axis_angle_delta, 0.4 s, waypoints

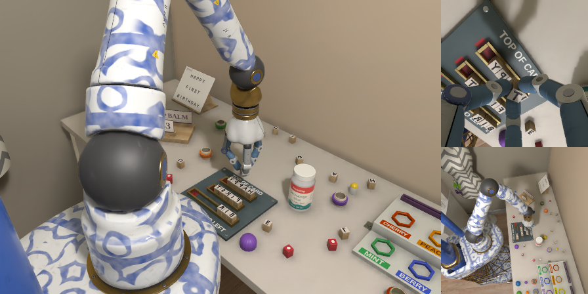R 445 -24 809, 1 -1 -100, 3 -100 1, 13, tips 0 -13 145, 14 6 146, -14 6 146. Base. Camera -235 -273 1361, 75 34 -56, 42 -91 0

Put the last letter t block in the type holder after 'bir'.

position: -8.6 2.6 -0.9; rotation: 0.00 0.01 -1.00 20.9; gripper: 0.0; thumb: 0.0 0.2 -0.1; index: -0.6 -0.2 -0.2; middle: 0.6 -0.1 -0.2
base: 0.0 0.0 0.0
